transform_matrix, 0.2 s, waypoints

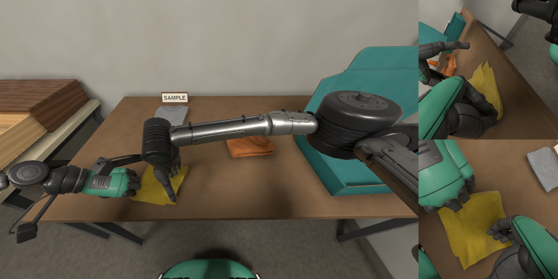R 359 118 55, -31 -14 -94, 86 39 -34, 83, tips 15 -2 125, 21 96 125, 4 95 125, -12 96 122, -28 97 106. L 356 244 16, 32 -8 -94, 2 100 -8, 0, tips 14 -42 124, 21 -50 125, 4 -48 125, -13 -47 122, -28 -49 109. Base. Head 0 35. Camera 164 0 451, 70 0 -71, 0 -100 0
right matrix: -0.419 0.855 -0.305 0.359 0.908 0.393 -0.143 0.118 -0.002 -0.337 -0.941 0.055; gripper: 0.083; thumb: 0.015 -0.002 0.125; index: 0.021 0.096 0.125; middle: 0.004 0.095 0.125; ring: -0.012 0.096 0.122; little: -0.028 0.097 0.106
left matrix: -0.947 0.024 0.320 0.356 -0.002 0.997 -0.080 0.244 -0.320 -0.076 -0.944 0.016; gripper: 0.000; thumb: 0.014 -0.042 0.124; index: 0.021 -0.050 0.125; middle: 0.004 -0.048 0.125; ring: -0.013 -0.047 0.122; little: -0.028 -0.049 0.109
base: 0.000 0.000 0.000
head: -0.001 0.618

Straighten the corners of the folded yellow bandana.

right matrix: -0.421 0.853 -0.308 0.360 0.907 0.399 -0.136 0.114 0.007 -0.337 -0.942 0.074; gripper: 0.071; thumb: 0.015 0.006 0.125; index: 0.021 0.086 0.125; middle: 0.004 0.086 0.125; ring: -0.012 0.088 0.122; little: -0.028 0.092 0.108
left matrix: -0.950 0.024 0.311 0.355 -0.001 0.997 -0.079 0.245 -0.312 -0.075 -0.947 0.021; gripper: 0.001; thumb: 0.016 -0.038 0.123; index: 0.021 -0.055 0.126; middle: 0.004 -0.057 0.125; ring: -0.014 -0.058 0.123; little: -0.030 -0.059 0.110
base: 0.000 -0.001 0.000
head: -0.007 0.617
